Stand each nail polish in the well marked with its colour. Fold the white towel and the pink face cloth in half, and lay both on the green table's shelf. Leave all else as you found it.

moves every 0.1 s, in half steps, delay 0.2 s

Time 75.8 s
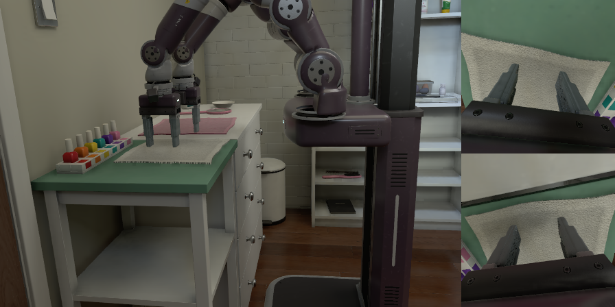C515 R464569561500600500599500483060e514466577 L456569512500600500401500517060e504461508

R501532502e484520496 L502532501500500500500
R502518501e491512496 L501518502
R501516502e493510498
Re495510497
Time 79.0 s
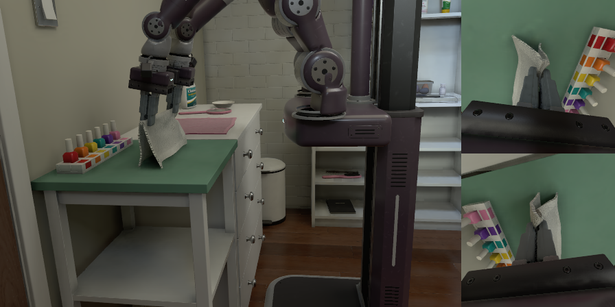C515 R457545548478598504596522483007e524458573 L449546500478597504404478516008e518450501

R554550493498500494500 L554550491498500494500
R557554494498500492500 L558556491498500492500
R558554493498500492500 L558554491498500492500
R558552491498500492500 L556552492498500492500
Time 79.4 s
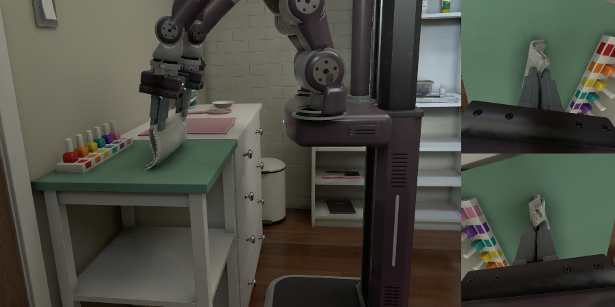C515 R467554545482598503597518484007e527458571 L459555497481598504403481516008e519450500

R558554491498500492500 L556554492498500492500
R556554492500500492500 L556554492498500492500
R552548493500500494500 L552548491498500492500
R544538495498500494513 L543540492498500494512
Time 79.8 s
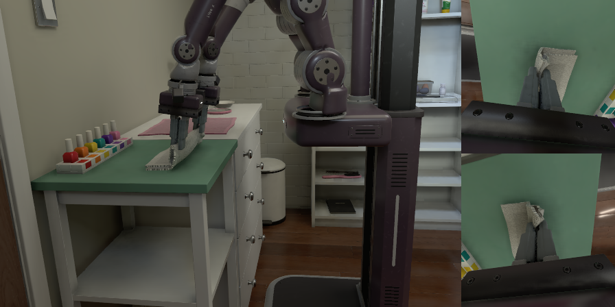C515 R479566543487599502598513483007e527459568 L471567495487599503402487517008e517452498

R527520498 L526520497
R511506501499500498527 L511504501499498498530
L502498501
R501496502 L501496502
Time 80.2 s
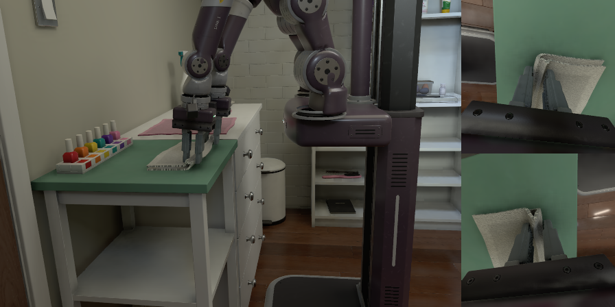C515 R485571542490599502598510483040e527461566 L476572494490599502402489516040e515454498

R502480501 L502480501
R501458504 L501458504
R496436516 L498434513
R491426532500500500504 L491424528501500502503
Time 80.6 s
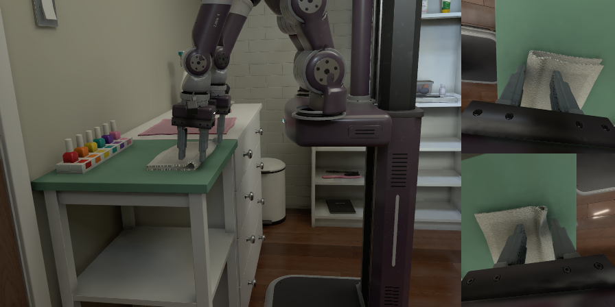C515 R485567542490599502598510483040e529459568 L476568494490599502402490516040e519452498

R482438559501498502500 L485438548
R474458583501498502503 L477458565500498500504
R470474596 L471470573500498500500
R470480598502498501503 L470478577501498502503
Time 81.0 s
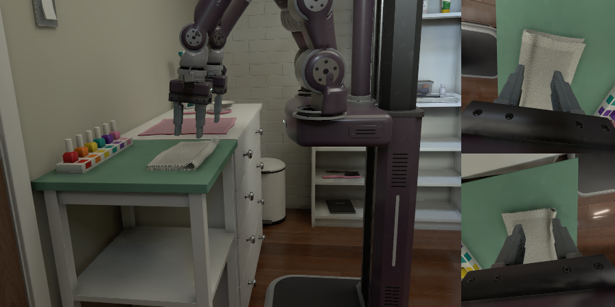C515 R481555554489599501598511484047e533452577 L473555503489599501402489516047e526447503

R470482598502498501500 L472480577
R470482598502498501503 L472480577502498501503
R471482600502498501500 L471480579
R470482598502498501503 L471480579502498501503
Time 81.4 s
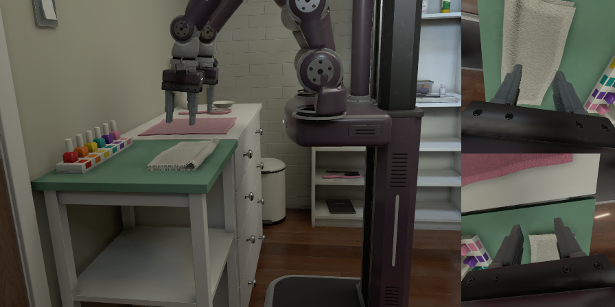C515 R474551574489599501598511486053e533450587 L466551519488599501402488514053e524448509

R468482599501498502500 L472480577
R470482598502498501503 L472480577502498501503
R470482596 L472482575
R471484594502498501500 L473482572502498501500
